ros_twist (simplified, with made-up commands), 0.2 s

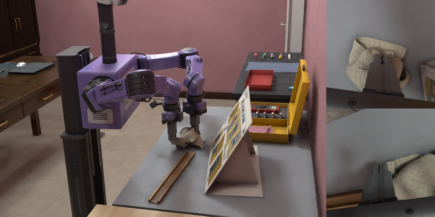R 325 -100 57, 0 0 -100, 21 98 0, 2. L 407 12 57, 0 0 -100, 90 -44 0, 3. Base. Camera 622 -1750 756, -19 93 -32, 98 18 -4

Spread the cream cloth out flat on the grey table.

right_twist: {linear: {x: -0.019, y: 0.057, z: 0.127}, angular: {x: 0.01, y: 0.02, z: 0.69}}
right_gripper: {position: 0.000}
left_twist: {linear: {x: -0.031, y: 0.087, z: 0.121}, angular: {x: 0.01, y: 0.04, z: 0.15}}
left_gripper: {position: 0.006}
cmd_vel: {linear: {x: 0.000, y: 0.000}, angular: {z: 0.00}}
